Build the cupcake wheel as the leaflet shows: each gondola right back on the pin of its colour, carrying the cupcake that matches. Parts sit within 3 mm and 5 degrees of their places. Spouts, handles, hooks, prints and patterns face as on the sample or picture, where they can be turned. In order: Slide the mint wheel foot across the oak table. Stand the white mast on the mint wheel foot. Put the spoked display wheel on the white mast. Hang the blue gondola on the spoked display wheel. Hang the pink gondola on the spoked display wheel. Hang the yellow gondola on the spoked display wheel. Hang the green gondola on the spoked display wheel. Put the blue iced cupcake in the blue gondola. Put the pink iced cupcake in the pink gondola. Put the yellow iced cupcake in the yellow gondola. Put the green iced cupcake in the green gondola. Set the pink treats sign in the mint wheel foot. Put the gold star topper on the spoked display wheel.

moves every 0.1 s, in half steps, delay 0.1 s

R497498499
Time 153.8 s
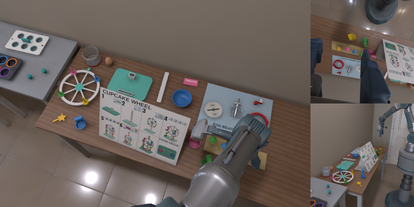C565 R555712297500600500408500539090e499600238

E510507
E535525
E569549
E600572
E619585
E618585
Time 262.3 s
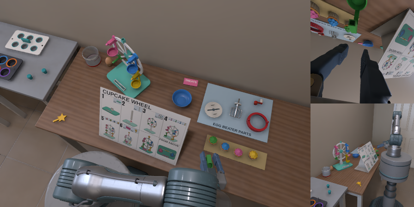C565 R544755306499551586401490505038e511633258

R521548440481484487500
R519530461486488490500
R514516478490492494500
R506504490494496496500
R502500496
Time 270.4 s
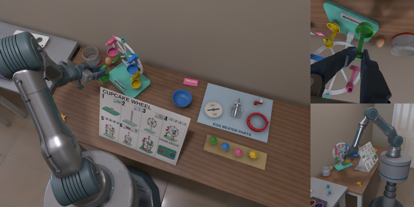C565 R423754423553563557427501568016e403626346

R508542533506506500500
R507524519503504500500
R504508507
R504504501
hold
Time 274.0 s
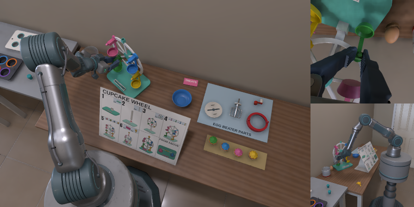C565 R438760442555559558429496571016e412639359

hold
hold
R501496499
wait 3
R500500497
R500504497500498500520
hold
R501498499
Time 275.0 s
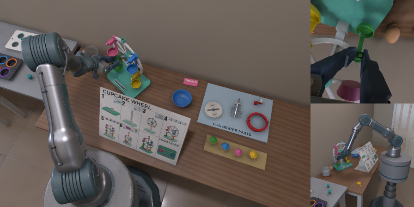C565 R439761443555559559429496570016e412640359

hold
hold
R500498497
hold
hold
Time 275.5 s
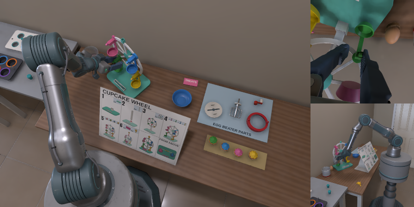C565 R439761443555559559429496570036e412640359

hold
R500496497
R497494497
R492488491
R483480483
R471468470
R461458457500498500500
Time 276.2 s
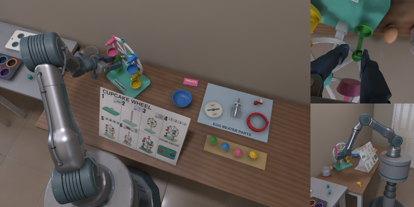C565 R437759442555559559429496570036e411639358

R452446446499494499500
R451438436497492500515
R458430429497492500500
R471426426499492501500
R493424426
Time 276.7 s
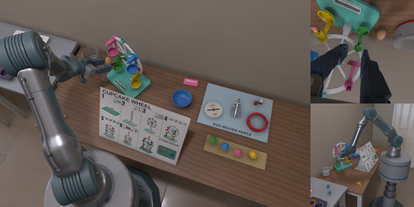C565 R425746428552560561425497566045e406625346

R517422428501502502500
R544426431503508503500
R565430437503514503500
R581438444503520503500
R591444448504522502500
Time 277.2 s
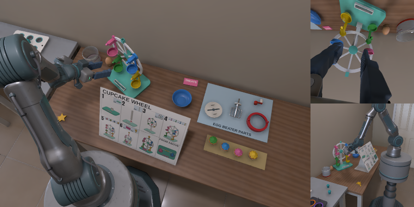C565 R431728411552560561427495568051e412608327

R597452450504526501500
R601458452504528504500
R604462454505530504500
R607466453505530504500
R607468454505532503500
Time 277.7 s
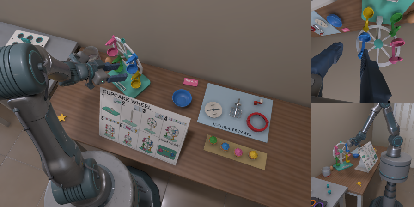C565 R455717399562560551443490582051e423600315

R607472452505532503500
R608476452505534503500
R607480451505534502500
R608482450506536502500
R607484448505536504500
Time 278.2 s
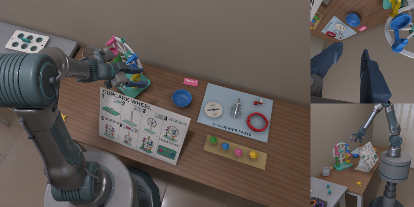C565 R482711387571561535468484593051e432597308

R606488448505538503500
R605492448504538503500
R605496445504538502500
R605500444504536504500
R603502443506536504500
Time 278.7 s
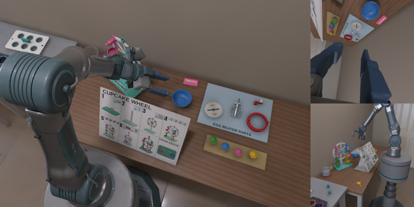C565 R508709374577563514499480598051e440597307

R602506442507538505500
R601512442505538505500
R601516442503538505500
R597524441504536505500
R595530441505536507500
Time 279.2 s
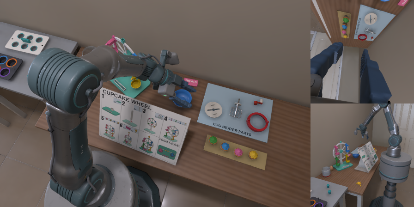C565 R534712360574567492531476592051e452600310

R592536441505534506500
R589542442506534506500
R582552443504532507500
R576560445503532508500
R568570448503528507500
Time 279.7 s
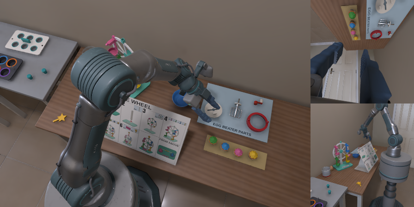C565 R557722345564572474558476578051e469608314

R563576451502526509500
R554584455501524510500
R548592460502522510500
R537598466502518510500
R531598471501516508500
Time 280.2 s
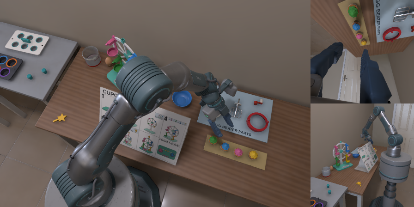C565 R573742333550578462577481561051e489623319

R522592477501512508500
R515580481500510507500
R508554488499506504500
R502532494501502503500
R499514497502500501500
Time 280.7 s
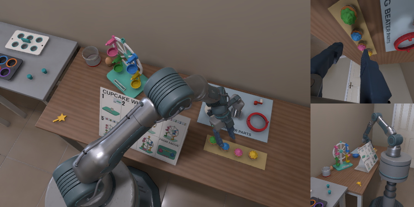C565 R579764328540581457584487552051e502639322

R499506497
R498500499500500500500
hold
hold
hold
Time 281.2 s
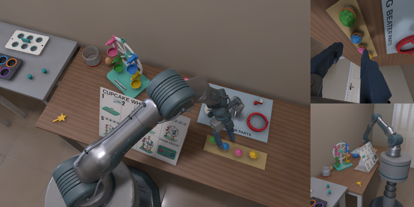C565 R579767328539582457584487552051e503641322

hold
hold
hold
R494496501
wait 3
R500504496
R503512492
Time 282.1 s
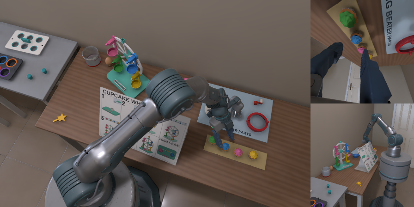C565 R579767328539582458584487552051e503641322

R506526487
R511536483498500499500
R512544481
R510542485
R503536488
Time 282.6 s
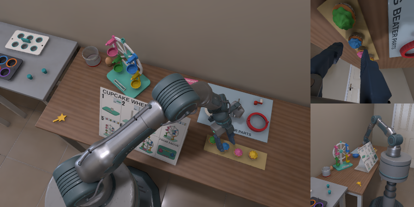C565 R582776325539581457584488552051e507647322

R501528491
R499520494
R498514496
hold
hold
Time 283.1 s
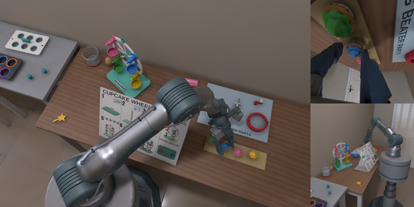C565 R582782323539581457584487552051e510652323

hold
R496496500500500500490
R496498500
hold
hold
R498498499500500500497
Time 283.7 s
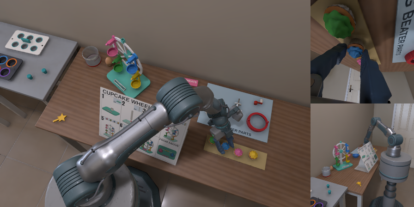C565 R582782323539581457584487552041e510652323

hold
hold
hold
hold
hold
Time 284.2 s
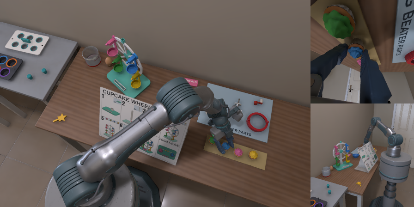C565 R582782323539581457584488552039e510653323

R497496498501500498503
hold
hold
hold
hold
hold
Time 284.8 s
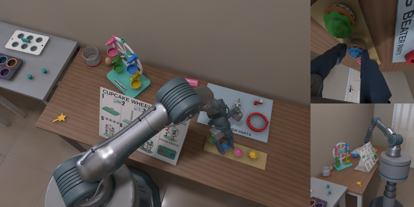C565 R582782323539581457584487552042e510652323

hold
R498496499500500500504
hold
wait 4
R498498499500500500494
hold
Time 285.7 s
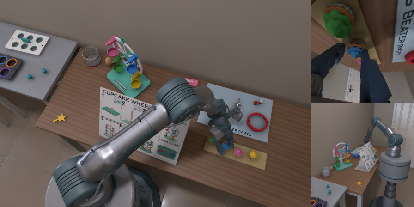C565 R582782323539581457584487552046e510652323

hold
hold
hold
hold
hold
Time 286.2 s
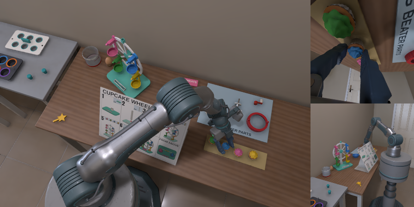C565 R582782323539581457584487552040e510652323

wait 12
R497480498
R497464498
R498452499
R497458501
R497470501
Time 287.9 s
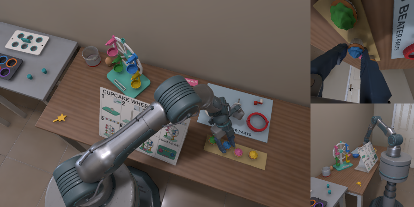C565 R582776323539581457584487552040e508648322

hold
R498496499
hold
hold
hold
R497488505502498501500
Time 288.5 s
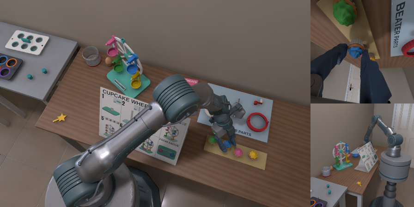C565 R582774323539581457584487552040e507646321

R498476515506496501500
R491458532511492505500
R483448549515486510500
R470438564518480512500
R457436575522474513500
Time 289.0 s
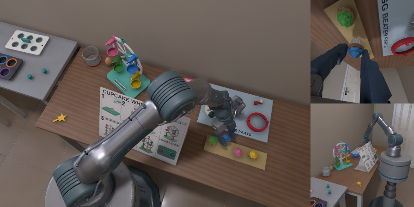C565 R580766331538586467581487558040e504640320

R444442580522472514500
R434448581521470515500
R425456580520468514500
R419460578520466512500
R412464575519466510500
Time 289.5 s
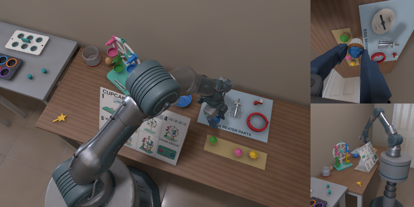C565 R565753351533594492565483574040e492625318

R409466573519466508500
R406466568516466506500
R404468566516466505500
R402470563514466502500
R401470559513466501500
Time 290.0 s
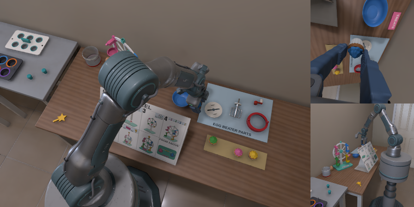C565 R542745369528595514542475587040e479614317

R398470556513466500500
R396470553514466497500
R393472548513466493500
R393472545511466493500
R390474542508466492500
